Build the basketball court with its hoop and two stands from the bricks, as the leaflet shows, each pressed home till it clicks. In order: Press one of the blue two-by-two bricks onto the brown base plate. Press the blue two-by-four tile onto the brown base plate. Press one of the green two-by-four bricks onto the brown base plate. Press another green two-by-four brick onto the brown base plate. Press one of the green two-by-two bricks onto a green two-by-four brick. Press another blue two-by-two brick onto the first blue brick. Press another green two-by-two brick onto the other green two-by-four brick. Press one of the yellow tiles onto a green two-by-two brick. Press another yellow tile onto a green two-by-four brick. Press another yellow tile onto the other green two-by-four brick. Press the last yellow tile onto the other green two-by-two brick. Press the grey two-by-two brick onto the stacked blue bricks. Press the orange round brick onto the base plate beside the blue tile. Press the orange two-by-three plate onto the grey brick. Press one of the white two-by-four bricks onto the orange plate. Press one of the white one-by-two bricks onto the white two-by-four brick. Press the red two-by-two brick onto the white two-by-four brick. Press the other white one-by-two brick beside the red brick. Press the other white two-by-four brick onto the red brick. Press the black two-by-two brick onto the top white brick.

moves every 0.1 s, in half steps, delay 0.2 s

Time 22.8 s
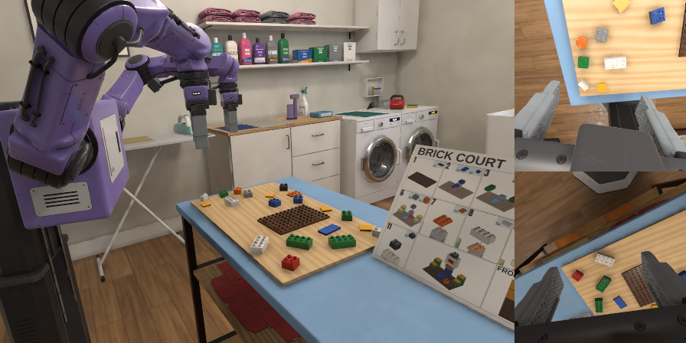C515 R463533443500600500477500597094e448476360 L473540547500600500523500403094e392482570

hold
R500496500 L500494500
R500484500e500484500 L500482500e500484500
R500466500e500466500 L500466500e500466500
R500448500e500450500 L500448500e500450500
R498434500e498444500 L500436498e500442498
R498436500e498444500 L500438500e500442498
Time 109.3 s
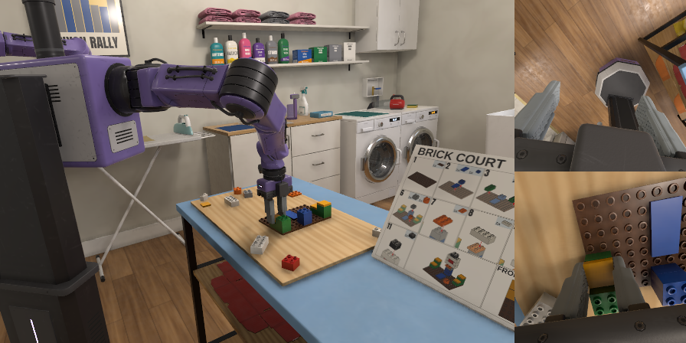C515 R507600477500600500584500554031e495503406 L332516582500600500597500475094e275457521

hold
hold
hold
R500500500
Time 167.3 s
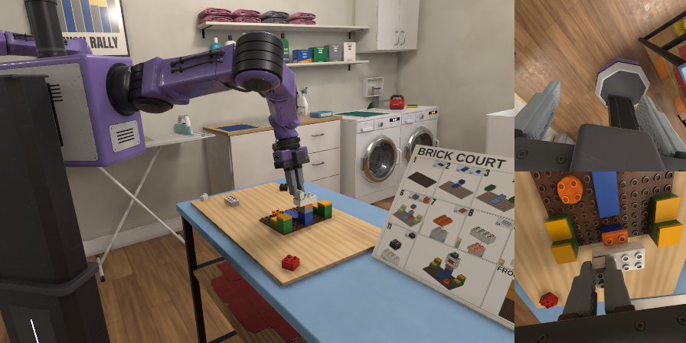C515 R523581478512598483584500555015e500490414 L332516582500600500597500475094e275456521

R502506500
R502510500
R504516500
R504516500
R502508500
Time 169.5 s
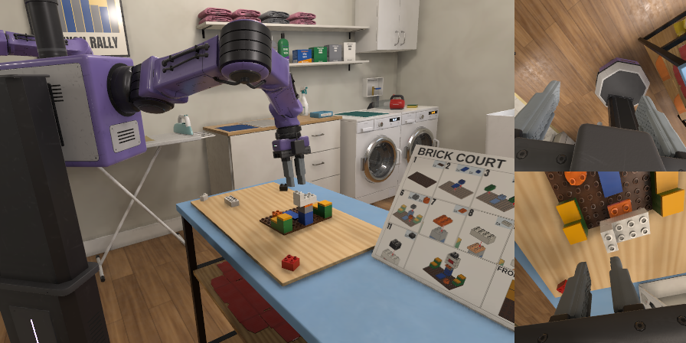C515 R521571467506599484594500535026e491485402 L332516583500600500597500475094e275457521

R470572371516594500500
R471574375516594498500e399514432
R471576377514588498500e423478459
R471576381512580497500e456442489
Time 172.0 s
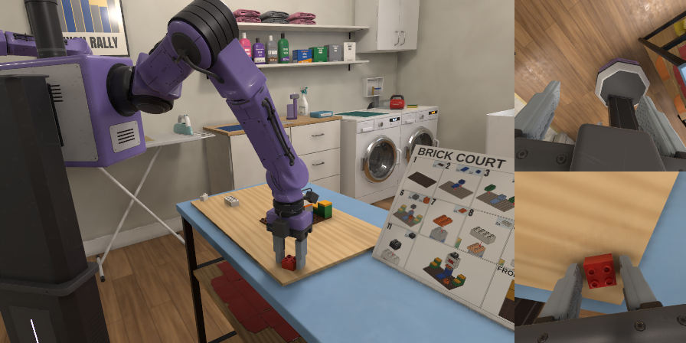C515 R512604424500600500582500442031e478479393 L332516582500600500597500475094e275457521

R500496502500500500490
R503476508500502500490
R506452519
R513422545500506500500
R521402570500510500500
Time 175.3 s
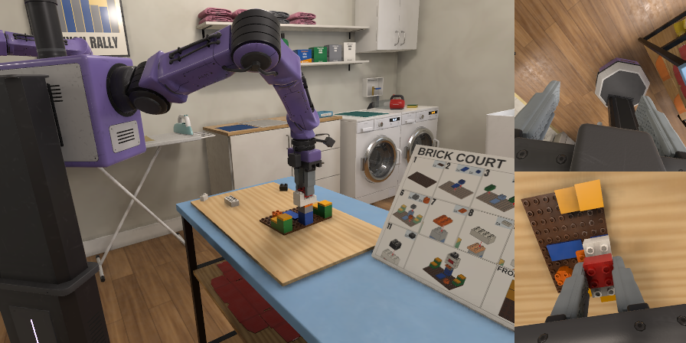C515 R529581481500600500555500417031e499481417 L332516582500600500597500475094e275457521

R500512500
R500516500
R500520500
R500522500
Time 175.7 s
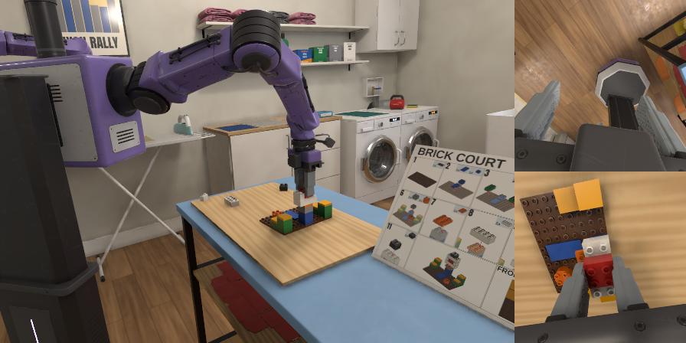C515 R529582481500600500555500416031e500481417 L332516582500600500597500475094e275457521

R500522500
R500514500
R500504500
R500502500
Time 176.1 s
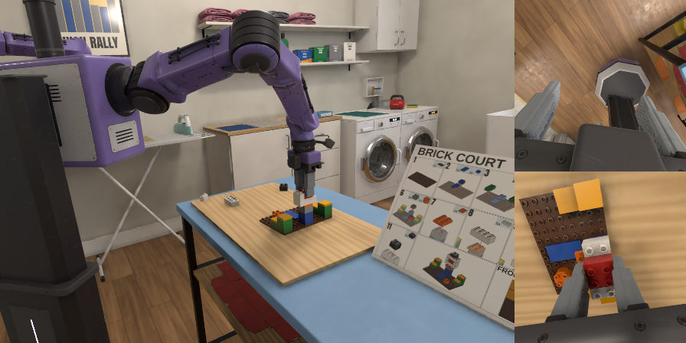C515 R529582481501600500555500416031e500482417 L331516582500600500597500475094e275457521

hold
hold
hold
hold
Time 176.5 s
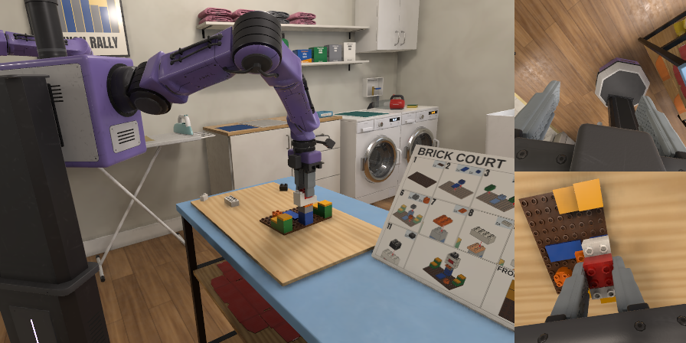C515 R529582481500600500555500416031e500482417 L332516582500600500597500475094e275457521

hold
R500502500500500500511
hold
hold
hold
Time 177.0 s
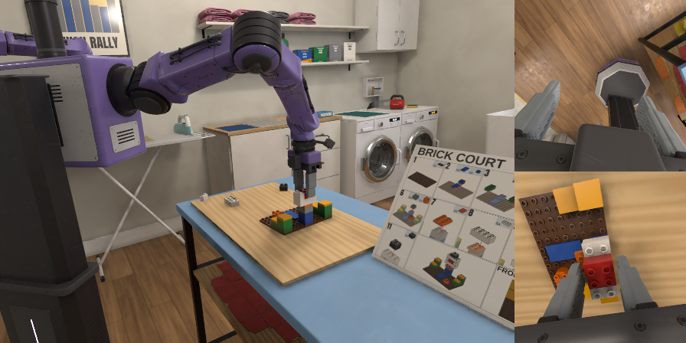C515 R529582481500600500555500416042e500482417 L332516582500600500597500475094e275457521

R500486500
R498462500e491484493
R491428507500492500500e482470484
R476396517500476500500e475462479
R448398538500458500504e480468486
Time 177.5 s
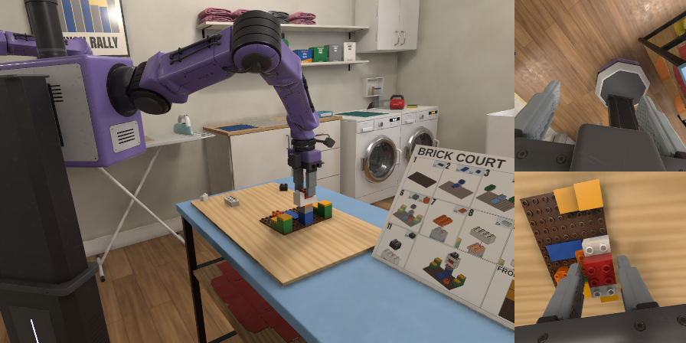C515 R529579481500600500555500417042e498479415 L332515582500600500597500475094e275457521

R417428562500442500500e498488504
R391476582500430502500e520510530
R380516593500422502500e538532550
R376540593500416502500e548552567
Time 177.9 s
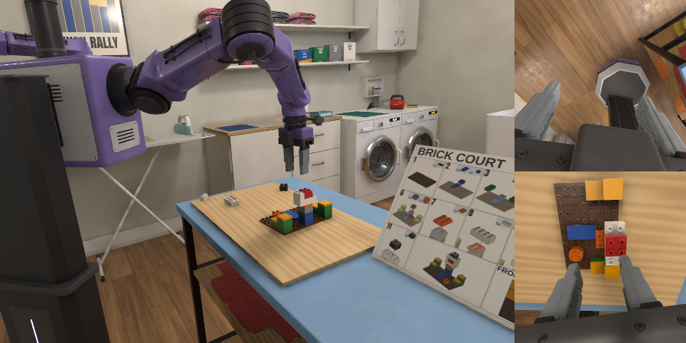C515 R520564488501600500574500433046e497476415 L332515582500600500597500475094e275456521

R376548593500412500500e552570580
R376550593500410500500e551594589
R374550592500408502500
R374548594502406502500
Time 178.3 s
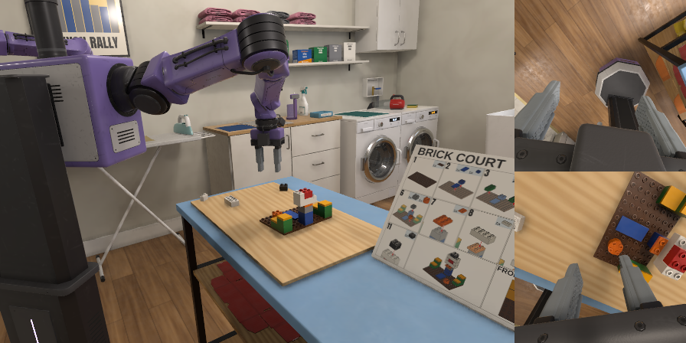C515 R499570504500600499597500476046e506487428 L332516582500600500597500475094e275457521

R376548593502406502500
R377548595502408500500
R376550593502410500500
R374550594502412500500
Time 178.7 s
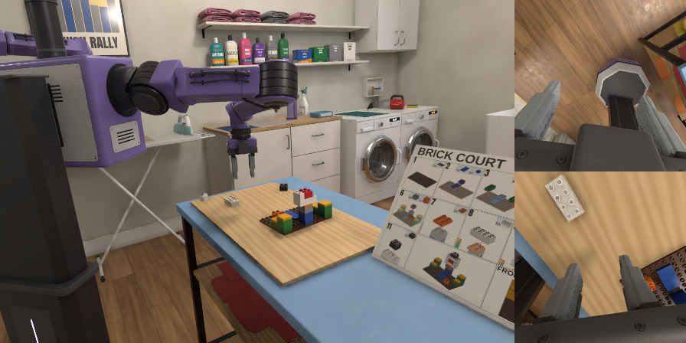C515 R478578520500600500595500531046e509510447 L332516582500600500597500475094e275457521

R374548594500416500500
R376550592500424500500
R380552589502432500500
R396552577502446500500
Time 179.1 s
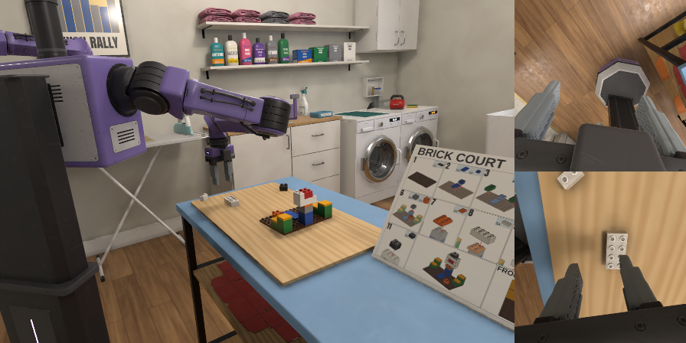C515 R457587536500600499567500574046e502525470 L332516582500600500597500475094e275457521

R422550556502462500500
R454538534
R480524515502492502500
R495510505
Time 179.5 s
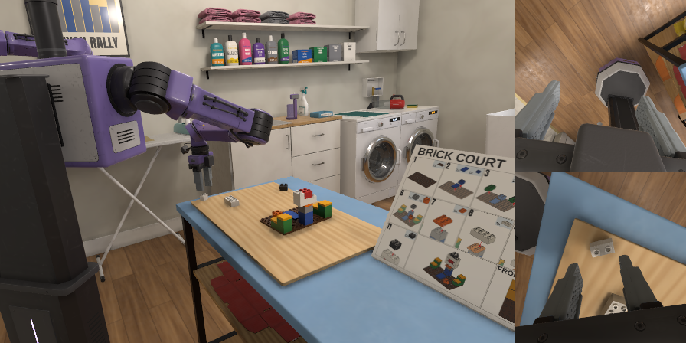C515 R440595548501600499542500591046e493531485 L332516583500600500597500475094e275457521

hold
hold
hold
hold
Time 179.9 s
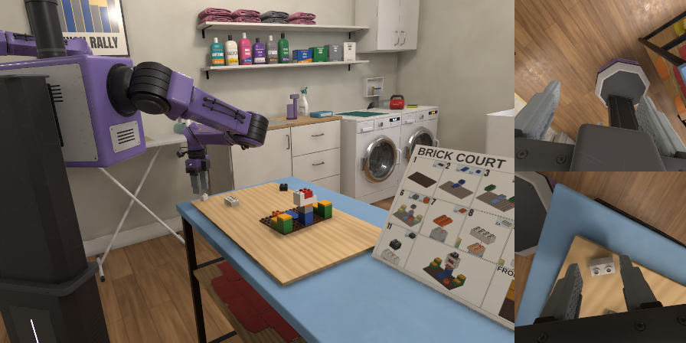C515 R439597550500600500540500592046e492532486 L332516582500600500597500475094e275457521

hold
R502498500
hold
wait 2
R502514500
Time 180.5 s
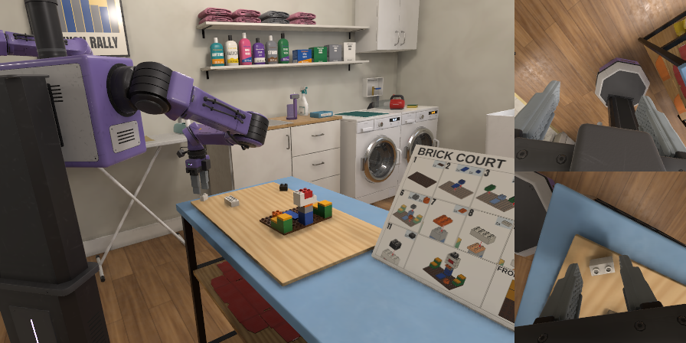C515 R439597550500600500540500592046e492532485 L332516582500600500597500475094e275457521

R504526500
R502536500
R500534500
R500528500e492516497
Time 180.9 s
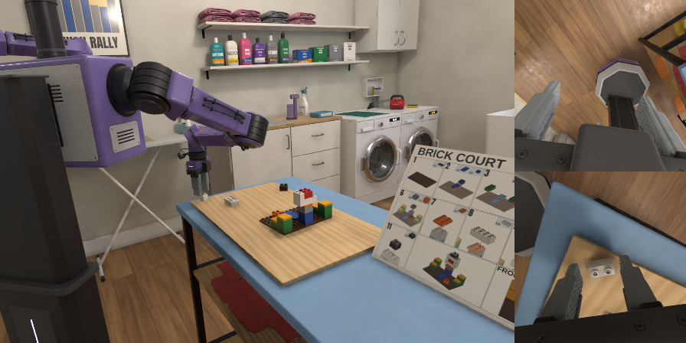C515 R439601550500600500540500592046e492533485 L332516582500600500597500475094e275457521

R500518500e494512497
Re496508497
R500502500500500500460
R500500500500500500460
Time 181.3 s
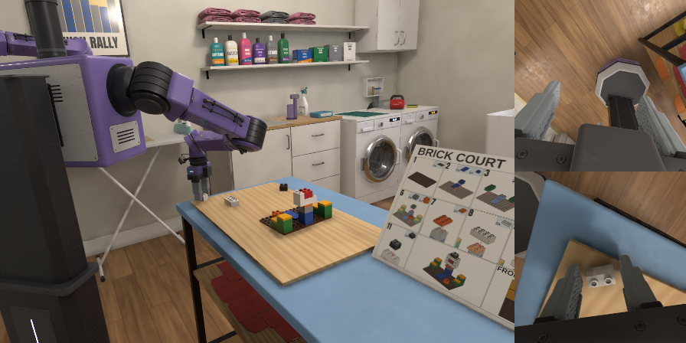C515 R439604550500600500540500592046e491535485 L332516582500600500597500475094e275457521

R500498500500500500460
R500498500500500500490
R502496500500500500490
R509480493500502500490
